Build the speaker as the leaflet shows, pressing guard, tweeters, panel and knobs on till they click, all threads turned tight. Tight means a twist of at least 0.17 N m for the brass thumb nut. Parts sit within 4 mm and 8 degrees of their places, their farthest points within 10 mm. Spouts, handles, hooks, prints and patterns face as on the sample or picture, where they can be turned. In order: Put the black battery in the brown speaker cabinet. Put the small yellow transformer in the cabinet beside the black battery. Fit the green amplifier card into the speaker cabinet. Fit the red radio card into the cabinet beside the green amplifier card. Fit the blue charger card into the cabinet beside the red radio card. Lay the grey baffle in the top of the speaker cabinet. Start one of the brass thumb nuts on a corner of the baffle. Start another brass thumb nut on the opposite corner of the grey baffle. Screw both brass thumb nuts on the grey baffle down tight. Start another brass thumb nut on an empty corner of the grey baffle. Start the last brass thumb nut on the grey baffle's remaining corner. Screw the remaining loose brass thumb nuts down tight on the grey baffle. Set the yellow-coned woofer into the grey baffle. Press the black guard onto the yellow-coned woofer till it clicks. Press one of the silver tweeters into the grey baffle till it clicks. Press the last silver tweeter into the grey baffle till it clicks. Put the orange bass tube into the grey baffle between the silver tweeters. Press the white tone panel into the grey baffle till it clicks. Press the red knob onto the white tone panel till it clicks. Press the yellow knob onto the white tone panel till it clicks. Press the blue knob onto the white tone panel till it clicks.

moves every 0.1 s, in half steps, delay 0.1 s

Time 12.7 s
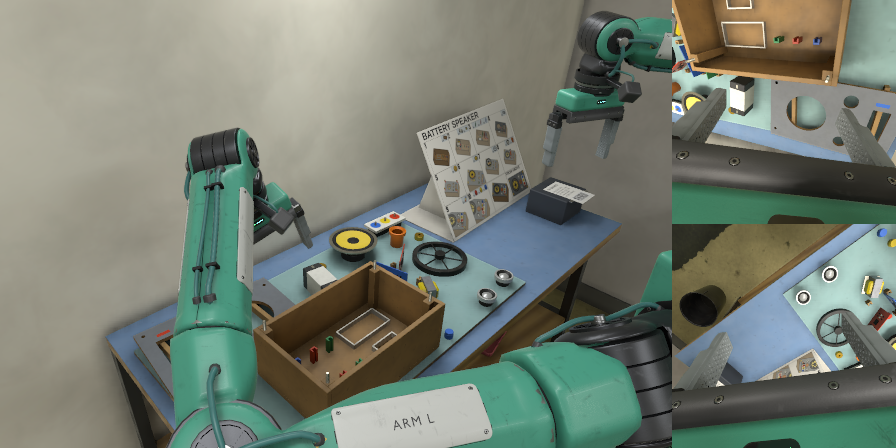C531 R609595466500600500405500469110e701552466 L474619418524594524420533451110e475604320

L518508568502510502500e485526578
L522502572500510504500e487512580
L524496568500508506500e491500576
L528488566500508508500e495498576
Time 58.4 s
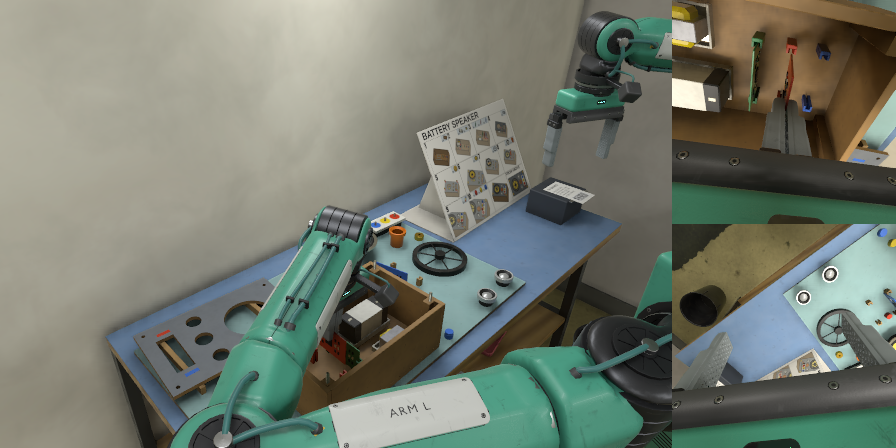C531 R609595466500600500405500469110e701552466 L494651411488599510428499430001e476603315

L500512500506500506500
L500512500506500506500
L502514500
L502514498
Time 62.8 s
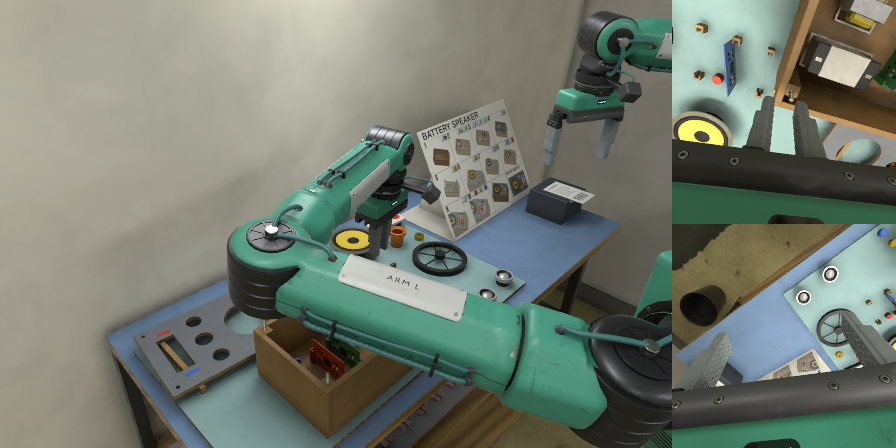C531 R609595466500600500405500469110e701552466 L521640464496600502440499420020e482590382

L538556568500494498500
L528570550498494498500
L516564526500494498500e518524536
L506546508
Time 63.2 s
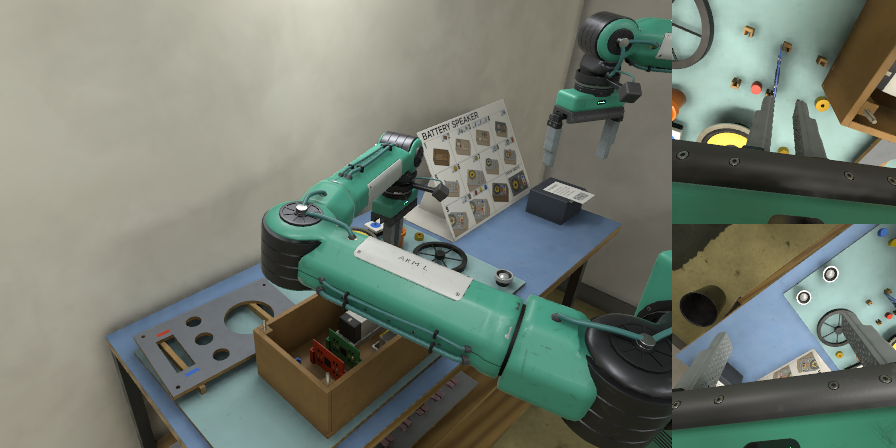C531 R609595467500600500405500469110e701552466 L528652478499600500443499418020e488595394

L502522500502498500500
L502506498
hold
hold
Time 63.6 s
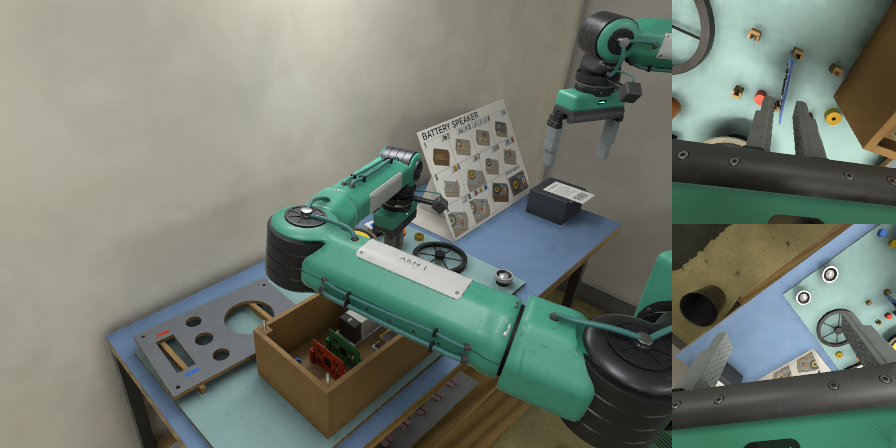C531 R609595466500600500405500469110e701552466 L528657478499600501445500417020e488596394

hold
hold
hold
L502496496
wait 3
L500508500
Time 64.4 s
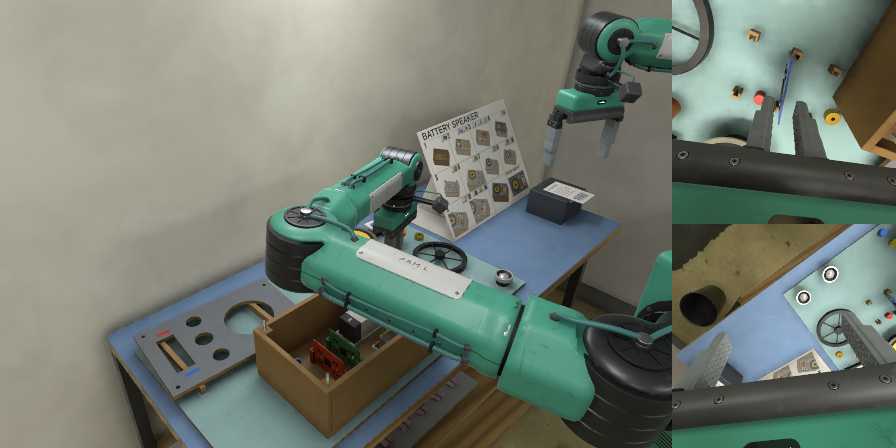C531 R609595466500600500405500469110e701552466 L528657478499600501445500417020e487596394

L500518500
L502532500
L502538498
L502534498
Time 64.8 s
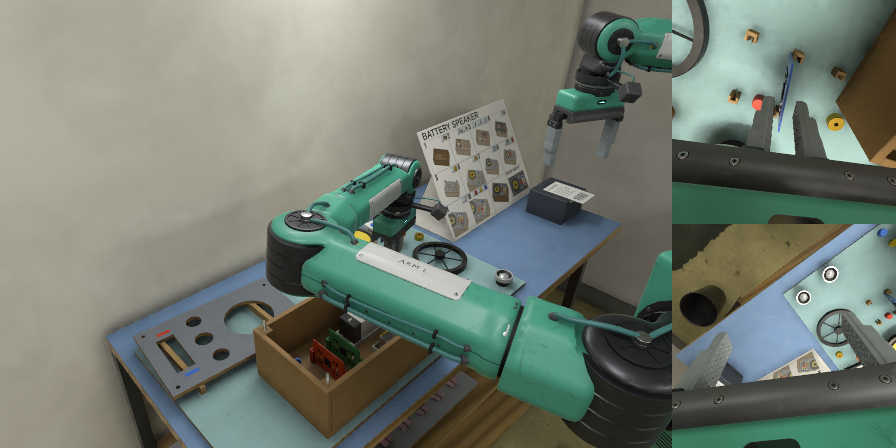C531 R609595466500600500405500469110e701552466 L528663478499600500445500417020e487599394

L502524498500500500500
L502514498
hold
L502500500
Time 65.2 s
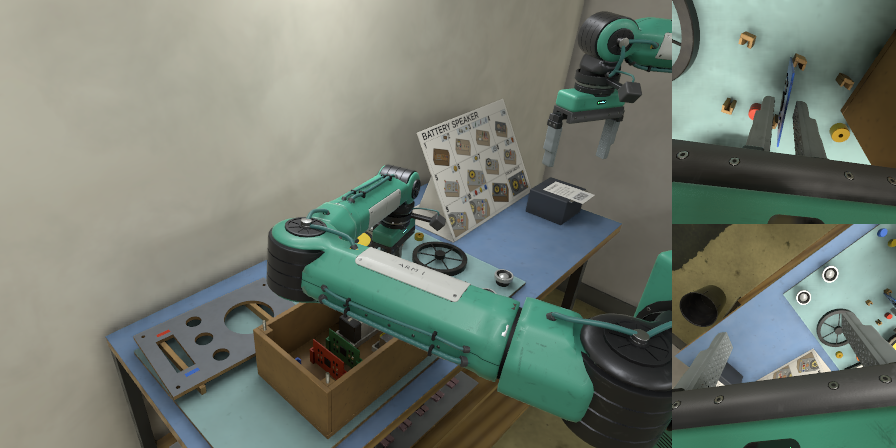C531 R609595466500600500405500469110e701552466 L528667478499600500445500417020e487601394

L502498500500500500480
hold
hold
hold
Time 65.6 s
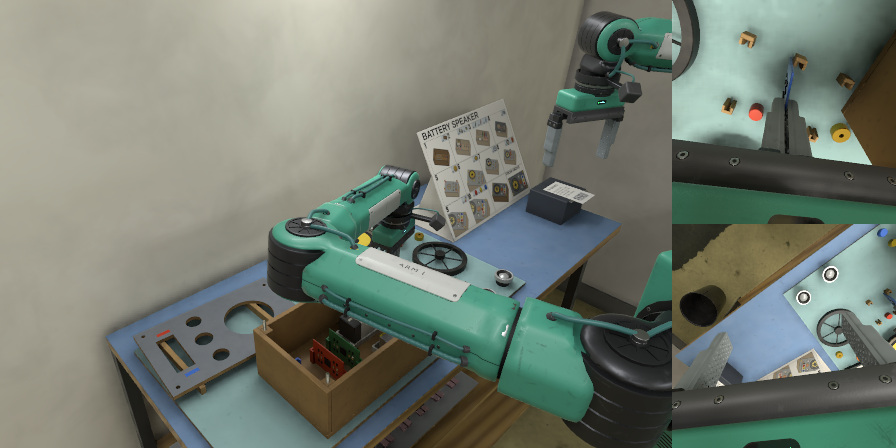C531 R609595466500600500405500469110e701552466 L528667478499600500445500417001e488601395

L502494498
L502478498
L502458498
L502426498e502468500
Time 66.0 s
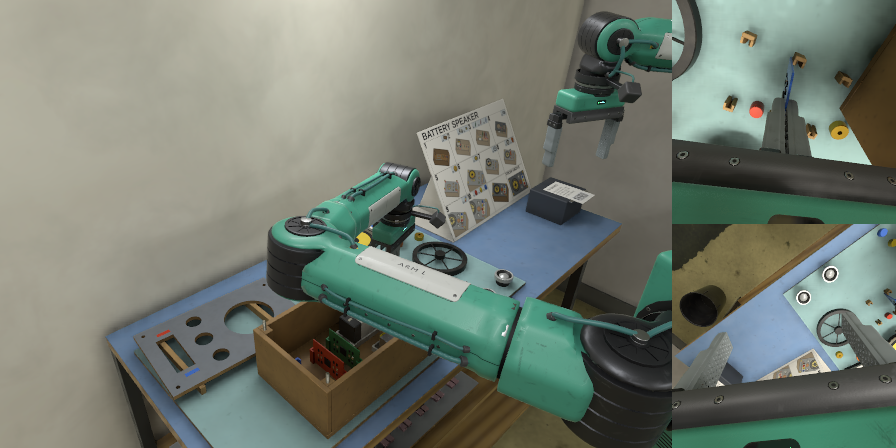C531 R609595466500600500405500469110e701552466 L528663478499600500445500417001e487599394

L500400496e502452496
L496388486500504502500
L488394472502506502500
L474406450502506502500
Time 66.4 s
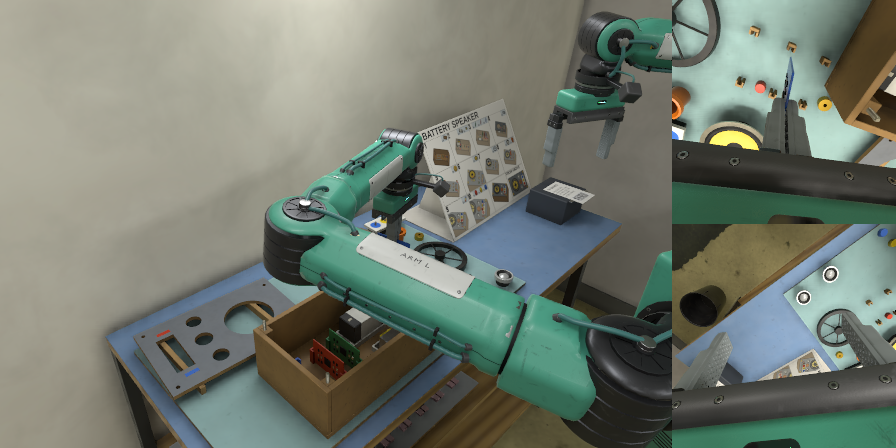C531 R609595467500600500405500469110e701552466 L527641475498600501443500418001e486590391

L462424430502506502500
L455450414502508504500
L449470404502508504500e465498406
L447490400500506502500e467508400
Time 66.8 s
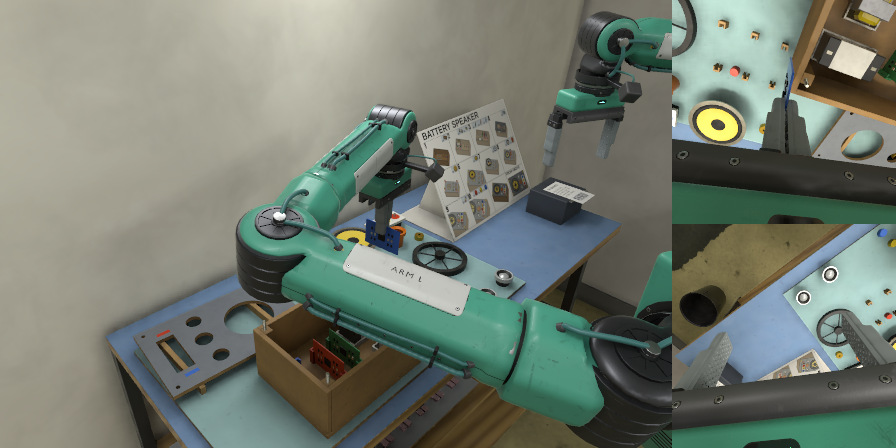C531 R609595466500600500405500469110e701552466 L517630458496600503439500421001e479587373

L449504400500504502500e473516400
L449514400500506502500
L451520404500506502500
L451526404500506502500
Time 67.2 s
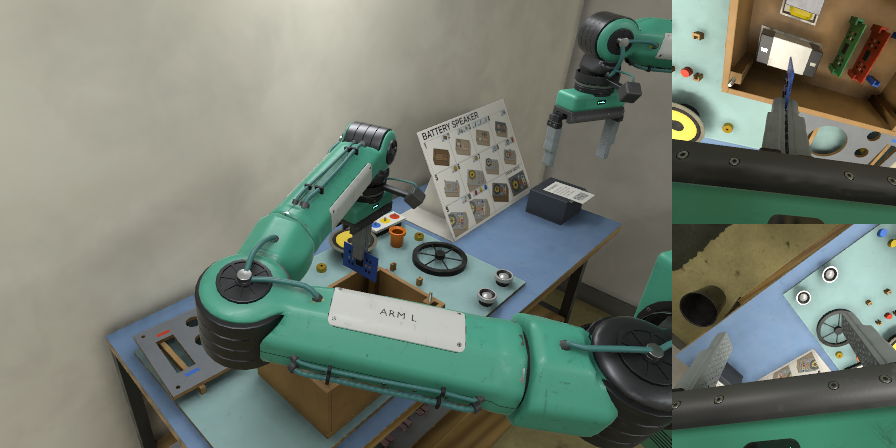C531 R609595466500600500405500469110e701552466 L505632437495600504435500424001e474592349

L453532406502504502500
L453536406502504502500
L453540408500506504500
L455546414500508504500
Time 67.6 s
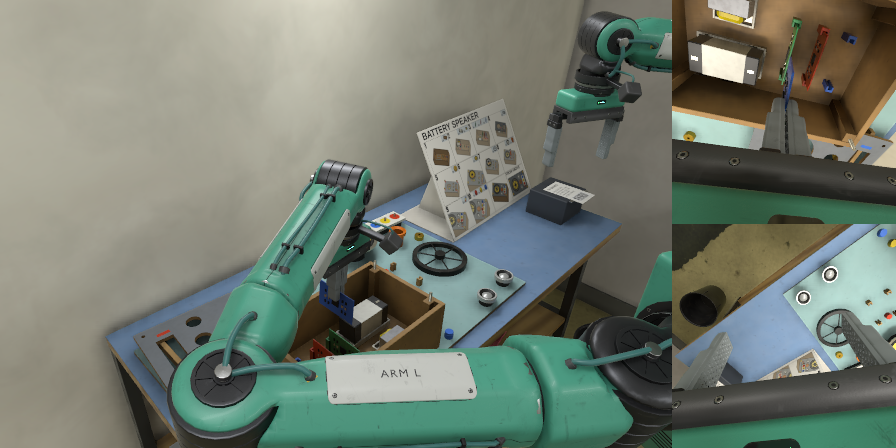C531 R609595466500600500405500469110e701552466 L494641417494600506432500426001e474600325

L459550420502508504500
L470544442502506502500
L484532464502506502500
L494516486
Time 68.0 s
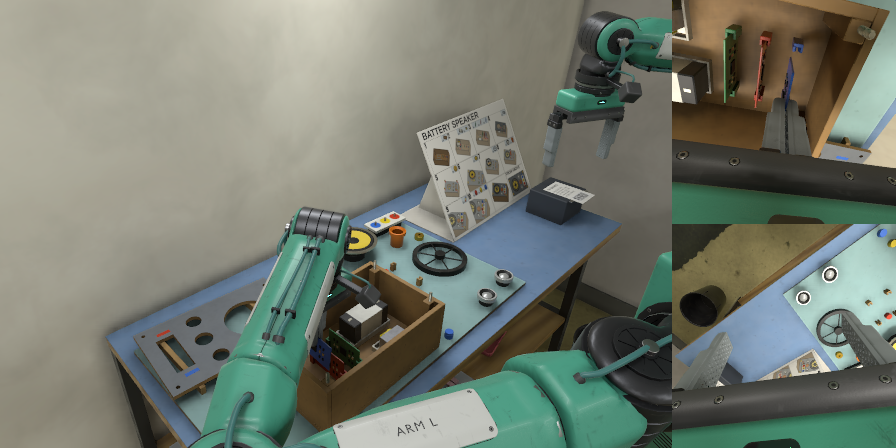C531 R609595466500600500405500469110e702552466 L487650404492599507429500430001e479605308

L500504496
hold
hold
L502506498
L502516500
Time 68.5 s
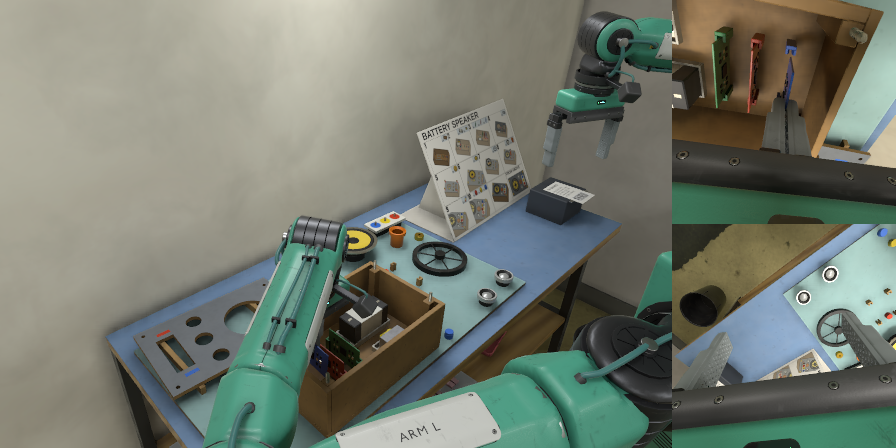C531 R609595466500600500405500469110e701552466 L487651404492599507428499430001e479605307

L502520500
L502516500
L504510496
L506506494
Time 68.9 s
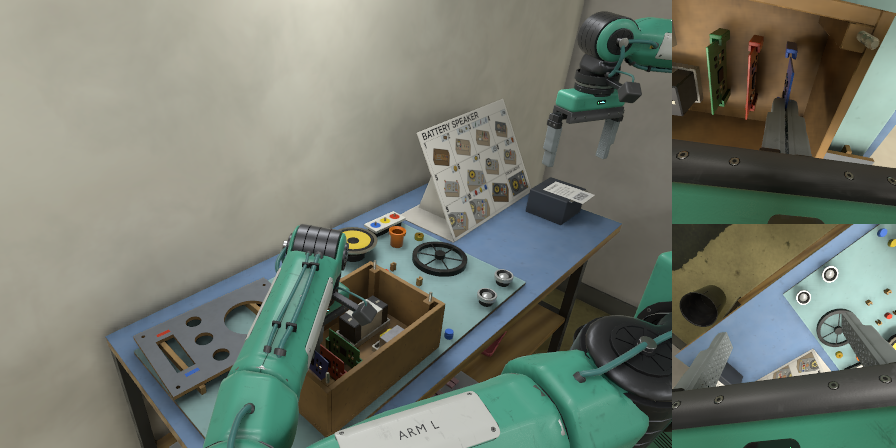C531 R609595466500600500405500469110e701552466 L487656404492599507428499430001e479605307

L506504496496500498500
L504502498494500496500
L502506500490500492500
L500508502488500488500
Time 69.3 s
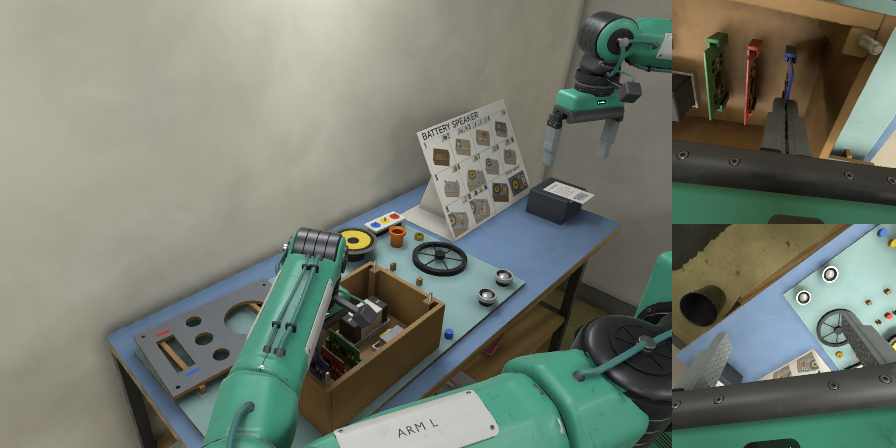C531 R609595466500600500405500469110e701552466 L487657404494600505428499430001e478604309

L500506500
L502500500496500496500
hold
hold
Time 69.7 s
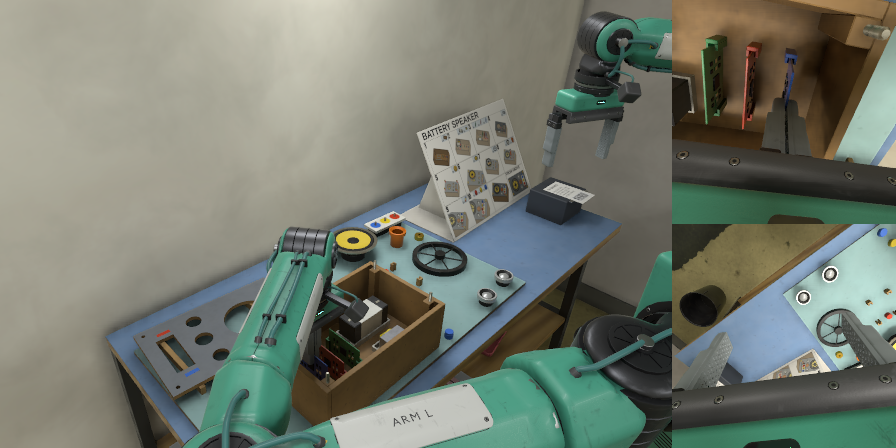C531 R609595466500600500405500469110e701552466 L487658404499600500428499430001e477604312

L502506498
L502512498
L502518498
L502520498
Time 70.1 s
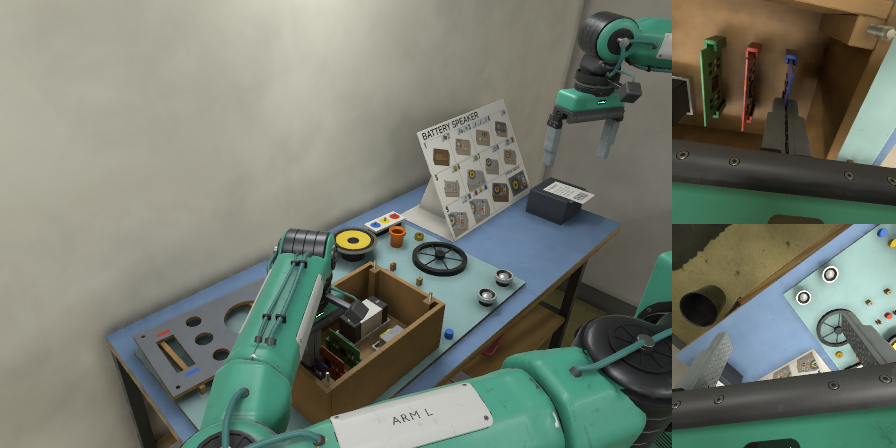C531 R609595466500600500405500469110e701552466 L487660404499600500428499430001e477604312

L502518498
L502514500
L502508500
hold
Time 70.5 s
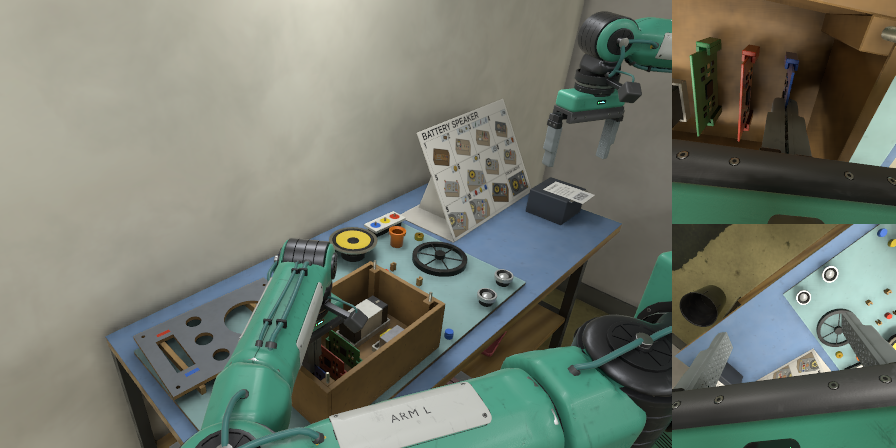C531 R609595466500600500405500469110e701552466 L487664405499600499428499430001e477604312

L502500498
hold
L502500498500500500510
hold
hold
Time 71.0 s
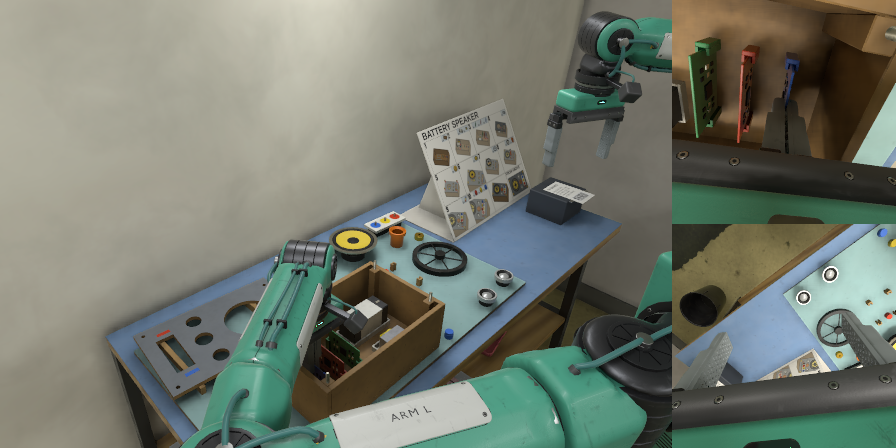C531 R609595466500600500405500469110e701552466 L487664404499600500428499430010e477604312

hold
L502494498
L502480498
L502460500
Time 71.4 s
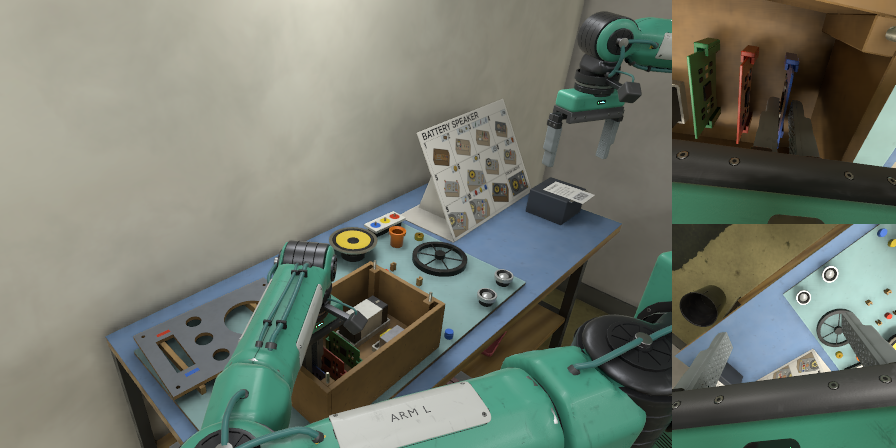C531 R609595466500600500405500469110e701552466 L486664404499600499428499430011e477604312

L502428500
L500404500
L490402506
L476418516500502500500
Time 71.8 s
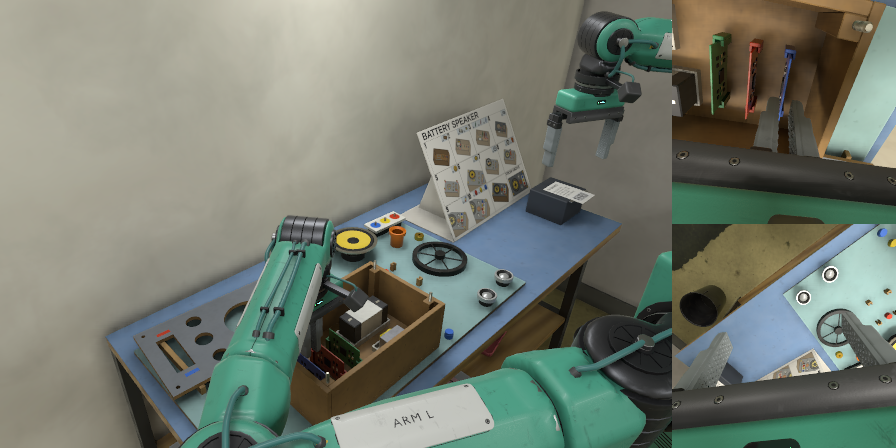C531 R609595466500600500405500469110e701552466 L486648405499600500428499430011e477603313

L450444534500504500500
L428470548500504500540
L416494555500504500540
Re498504502 L414514555500504502530e490484556
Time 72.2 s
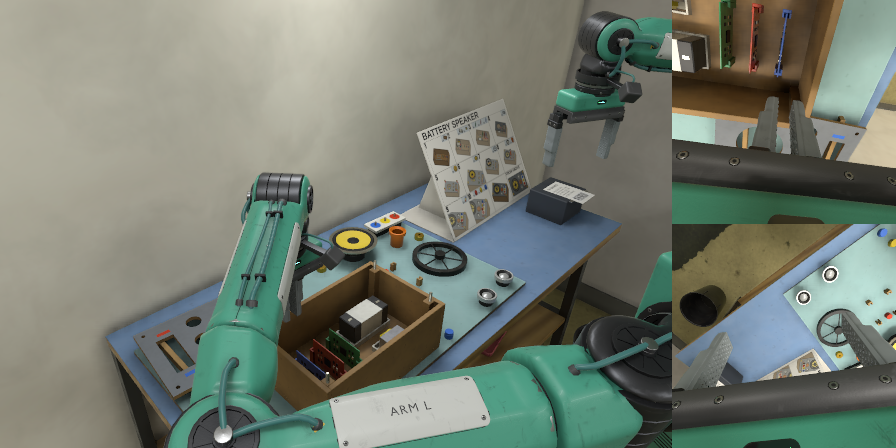C531 R609595466500600500405500469110e701552466 L474638413500600500427500432034e475601322

L414530555
L416538551500502502500
L420552549500504502500
L424560547
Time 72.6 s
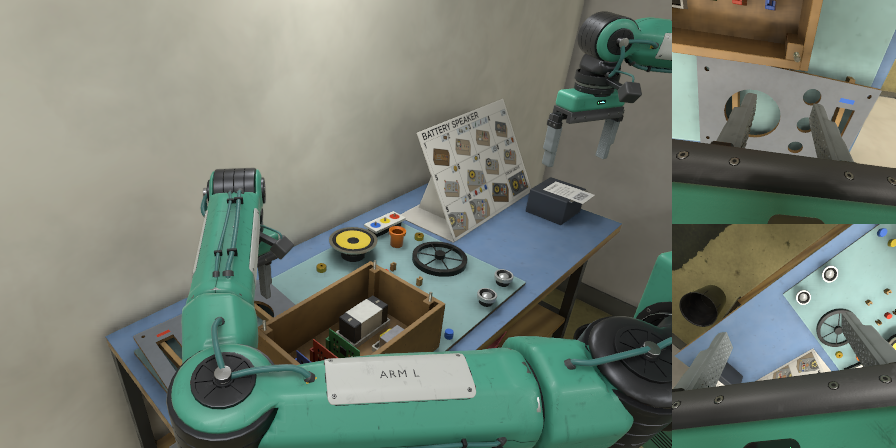C531 R609595466500600500405500469110e701553466 L456645424500600499425499434053e473599335

L432568544502502502500
L444572536502502502500
L464564522502504502500
L482546510
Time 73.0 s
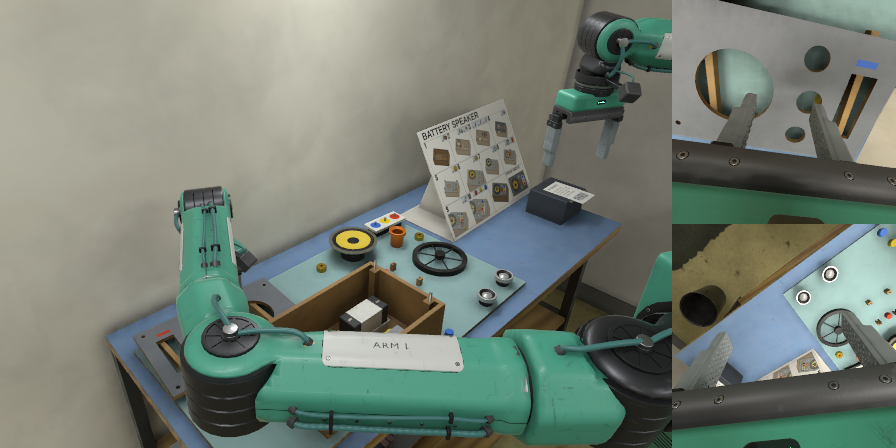C531 R609595466500600500405500469110e702553466 L442659433500600499424500435053e473601345

L494524502e502498512
L502506498500500502500e500496508
hold
hold
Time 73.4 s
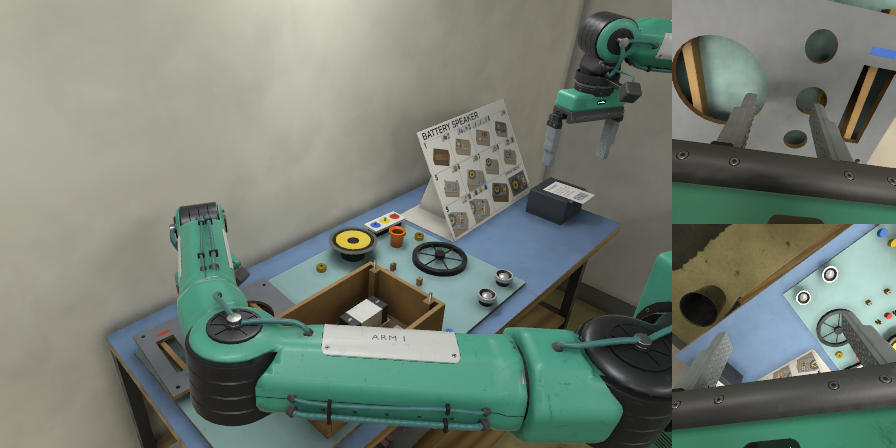C531 R609595466500600500405500469110e702553466 L441664434500600499423499436053e473601346

L502514500
L502530500
L502536500
L502532500
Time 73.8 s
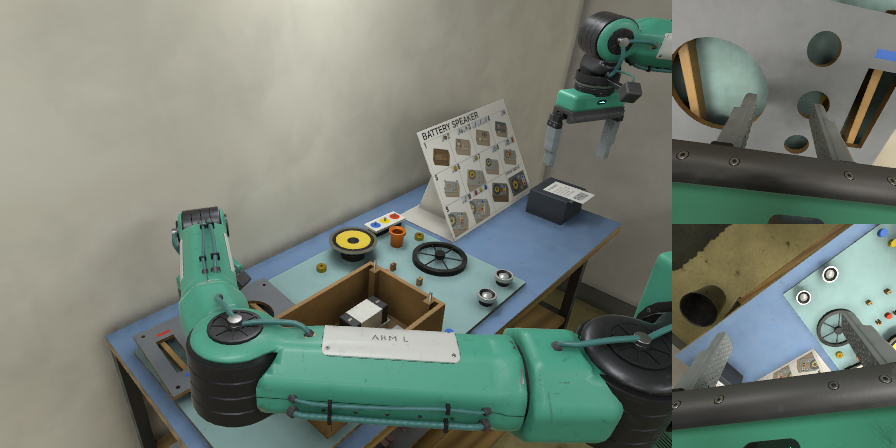C531 R609595466500600500405500469110e702553466 L440669434500600499423499436053e473603347

L502520498
L502506498
hold
hold
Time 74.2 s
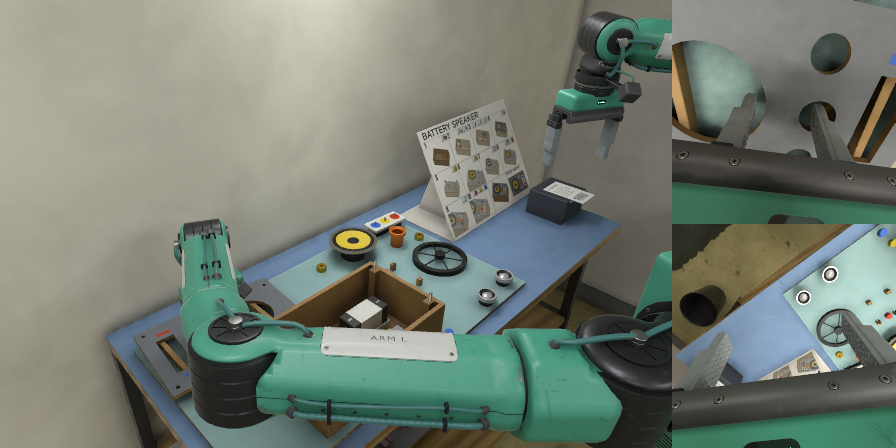C531 R609595466500600500405500469110e702553466 L440673434499600499423499436053e473603347

L502496500500500500460
L502498500500500500460
L504498498500500500460
L504498498500500500490
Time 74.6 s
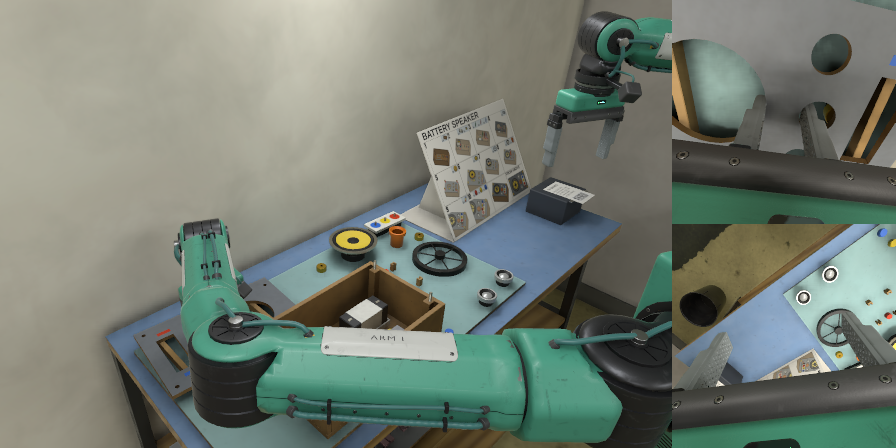C531 R609595466500600500405500469110e702553466 L441673434500600500423499436034e473603347

L502488498500500500490
L502472498500500500490
L502444500
L502414498
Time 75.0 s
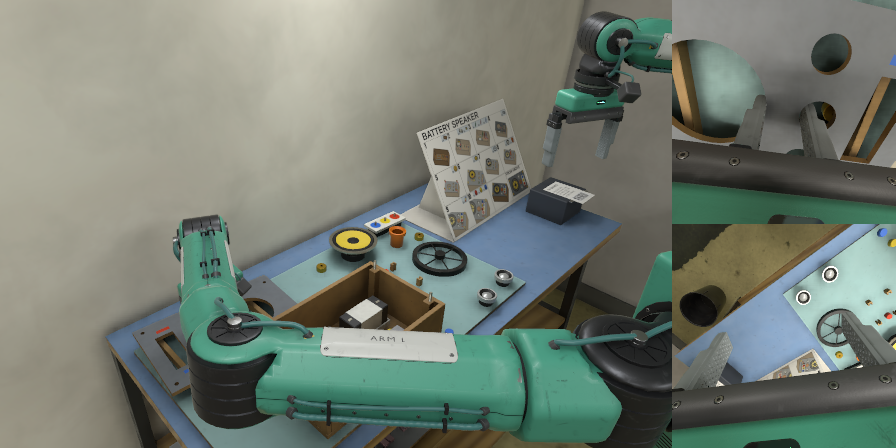C531 R609595466500600500405500469110e702553466 L440668434500600499423499436034e473602346

L504396498e502474498
L504396498e502474502
L512408498e502474504
L528428494500498500500e502484492
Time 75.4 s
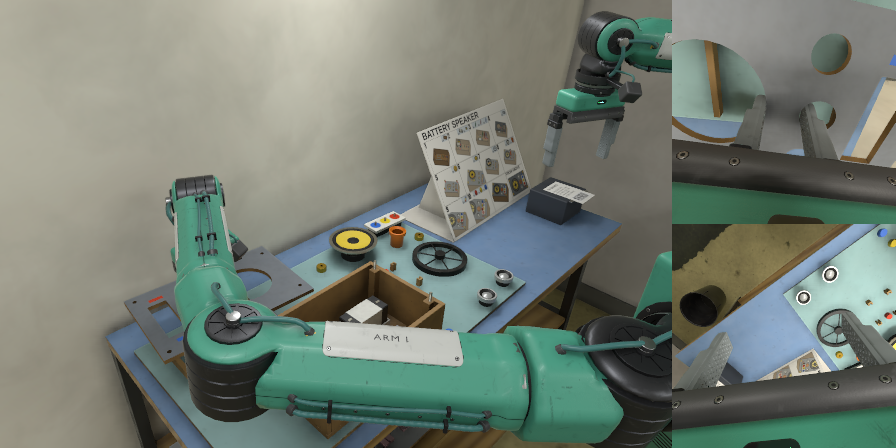C531 R609595466500600500405500469110e702552466 L441647434500600500423500436034e473597345

L554446486e500494480
L580458479500496500500e500498468
L598468475
L604478475500498500500
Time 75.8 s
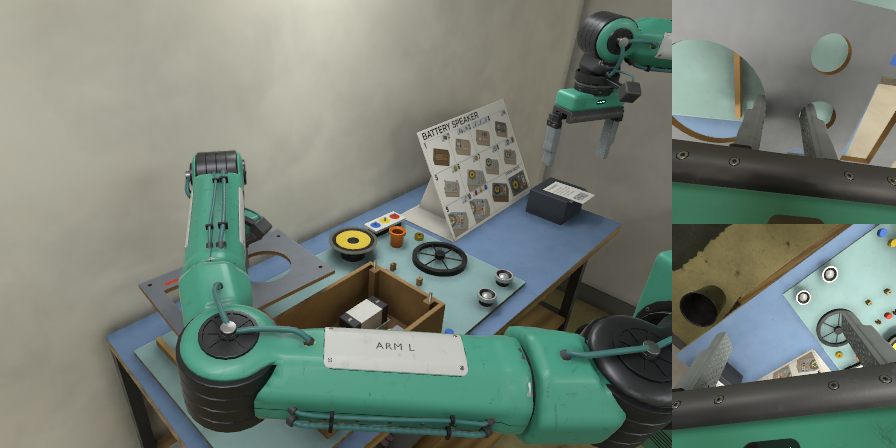C531 R609595466500600500405500469110e702552466 L456638430499600500425499434034e473596339

L608484477500498498500
L608490475
L608494475500498498500
L608500475
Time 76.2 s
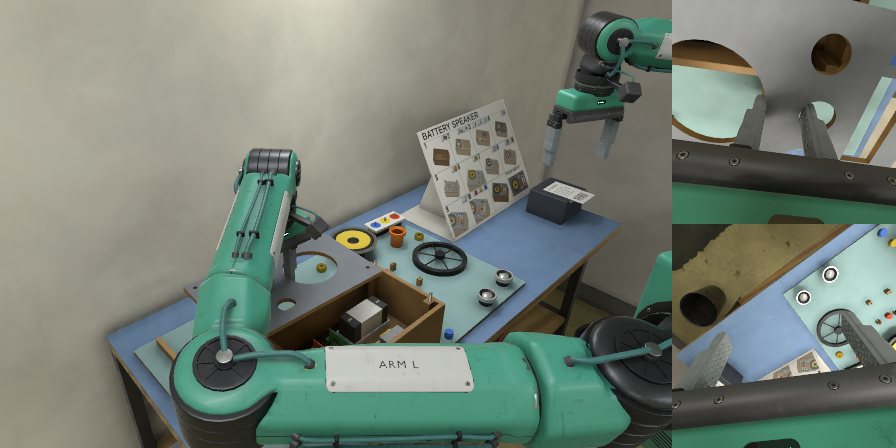C531 R609595466500600500405500469110e702553466 L478636425499600500426499433034e473598333

L608506475500496498500
L604510475
L586516479500496498500
L560520486
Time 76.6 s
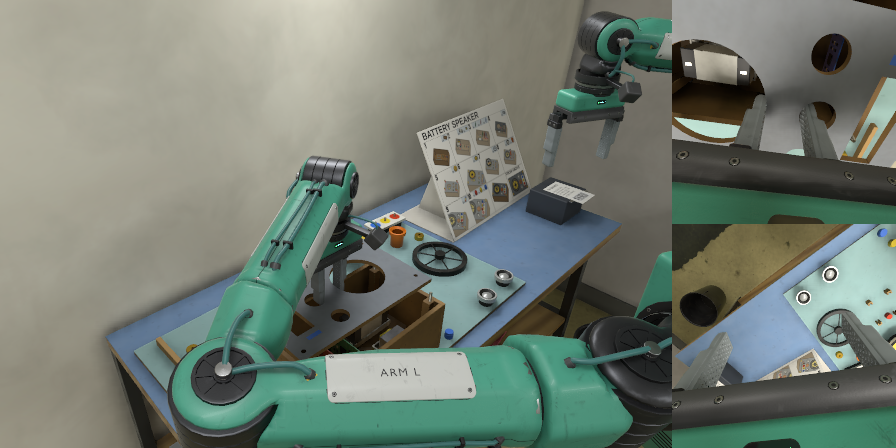C531 R609595466500600500405500469110e701553466 L498639420498600501428499431034e473599331

L532518492
L514508496
hold
hold
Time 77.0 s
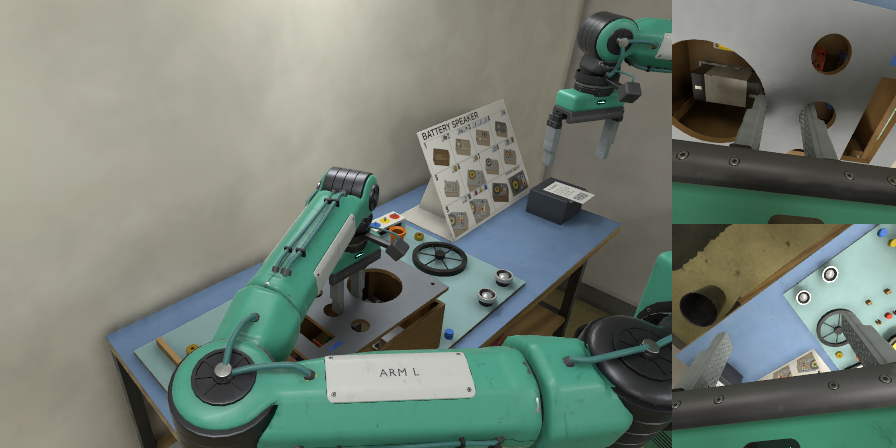C531 R609595466500600500405500469110e701552466 L502641419499600500428500431034e473599331

hold
hold
L504496500
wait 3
L502504498500498500500
L502512498e502494504
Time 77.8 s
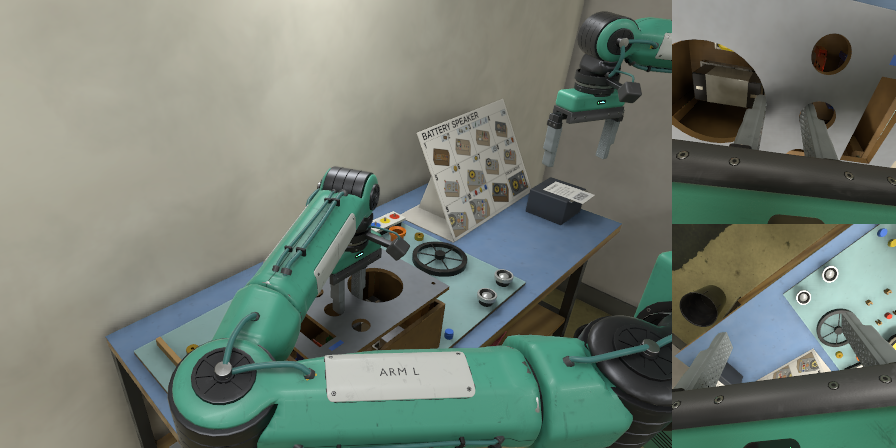C531 R609595466500600500405500469110e701552466 L502641420499600500428500431034e473599331

L502516498498498502500
L502512500
L504514500500500500500
L502514498
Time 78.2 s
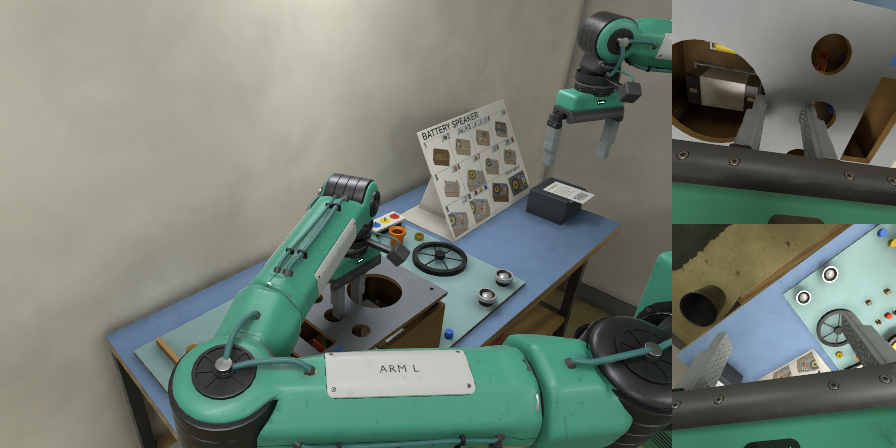C531 R609595466500600500405500469110e701552466 L502645420498600499429498430034e473599332

L502514498
L504512498
L504510500
L502508500
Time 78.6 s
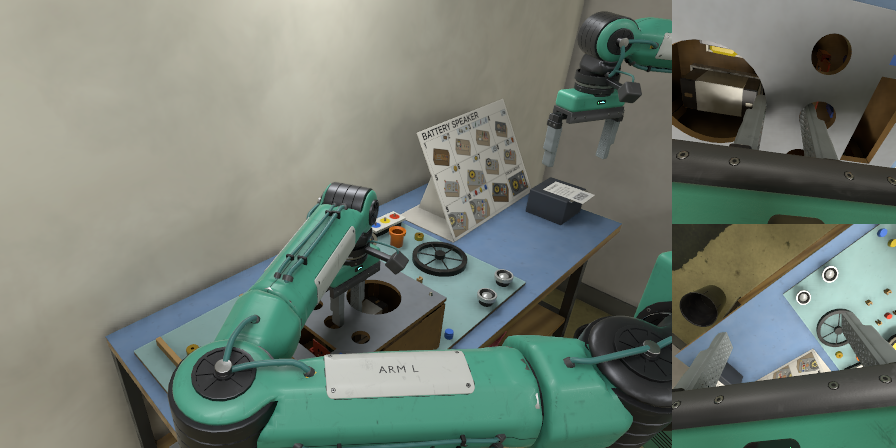C531 R609595466500600500405500469110e701552466 L502649419499600500429499430034e473599331

hold
L502500498
hold
hold
L502500498500500500516
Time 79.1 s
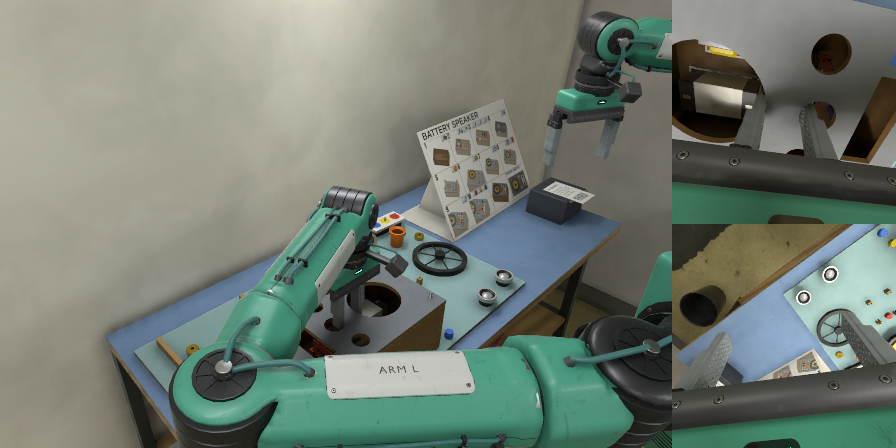C531 R609595466500600500405500469110e701553466 L502650420499600500429499430034e473600331

hold
hold
hold
L504496498
L504480498
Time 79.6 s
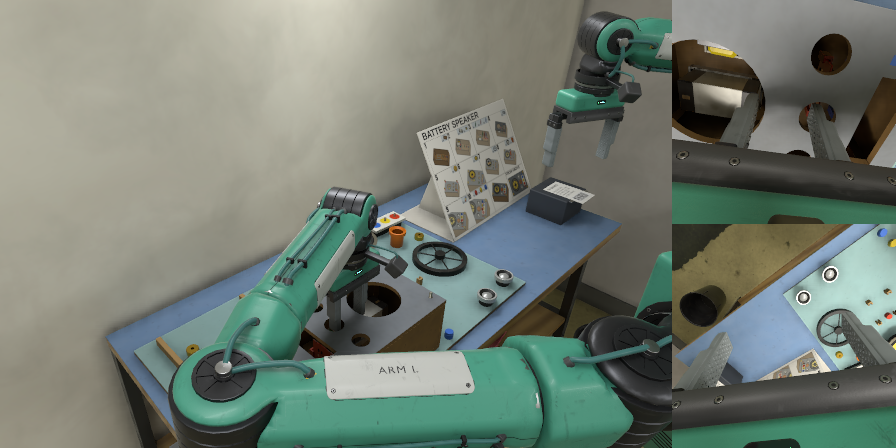C531 R609595466500600500405500469110e701553466 L502650419499600500429499430050e473600331

L502464500
L502456500
L502458498
L502474498
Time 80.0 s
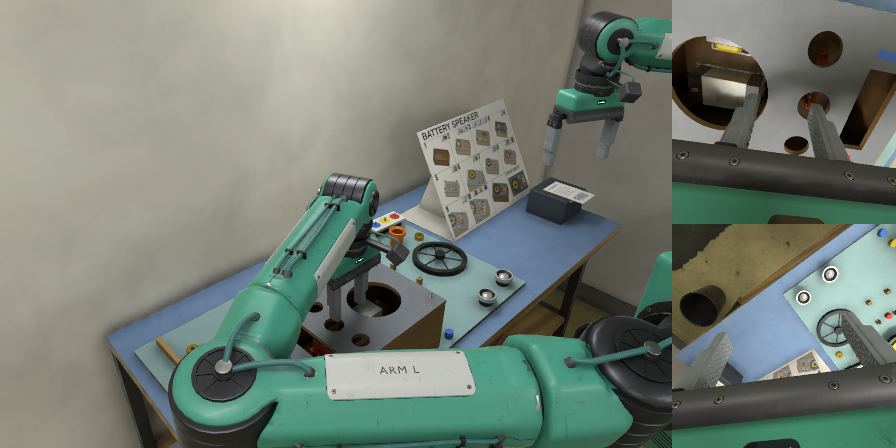C531 R609595466500600500405500469110e701552466 L502642419499600500429499430050e473598331

hold
hold
hold
B501501504
B505504515
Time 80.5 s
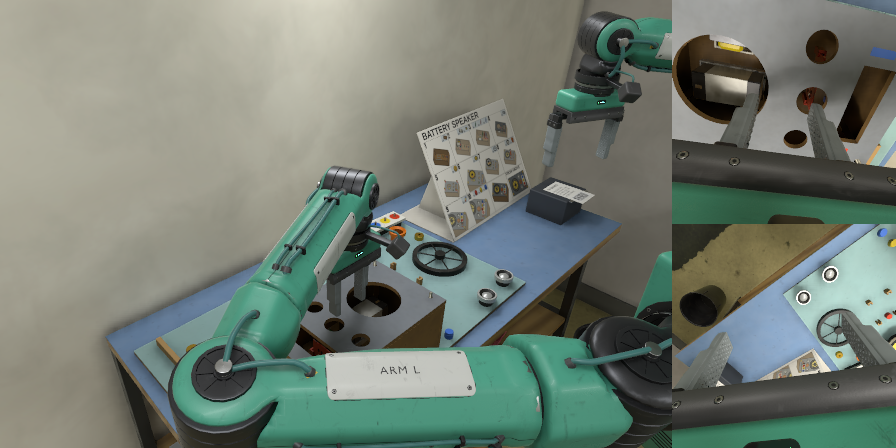C531 R609595466500600500405500469110e701552466 L502641419499600500429499430050e473598331

B511507530
L498500500 B516511544
B520515557
B523518566
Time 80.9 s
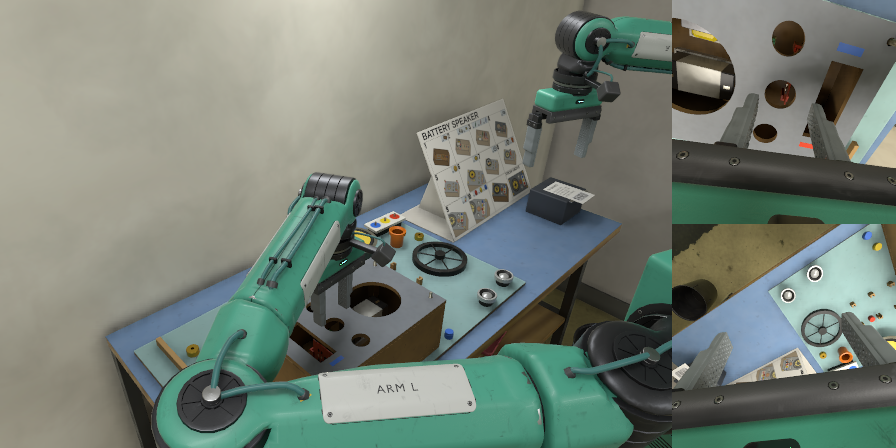C531 R592595467500600500409500459110e679553478 L491641409499600500436499423050e470598316

B525519572
B525518571
B524518569
B522516562
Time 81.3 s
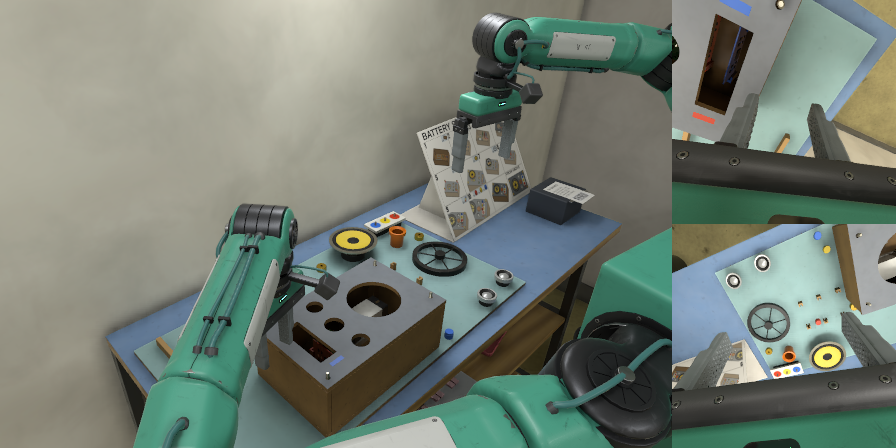C531 R556595461500600500419500441110e639552491 L469641384499600500454499411050e469598288

B518513552
B513510539
B507506522
hold
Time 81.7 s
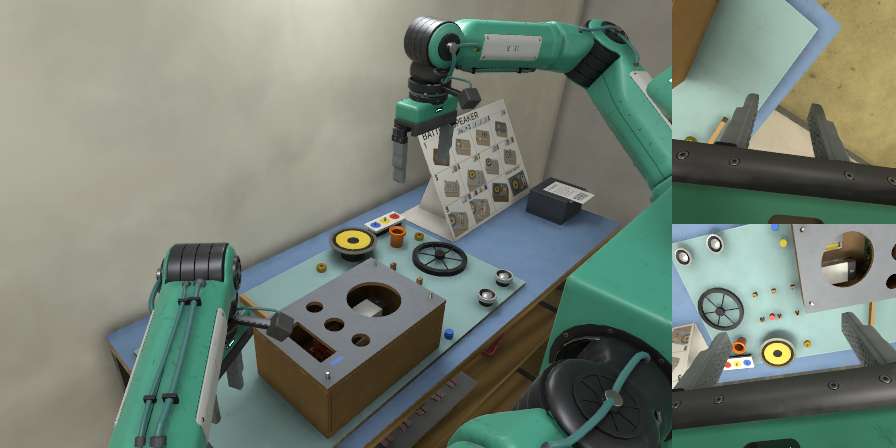C531 R533596454501600500428501431110e616552494 L458641365500600500467500406050e470598273

hold
hold
hold
hold
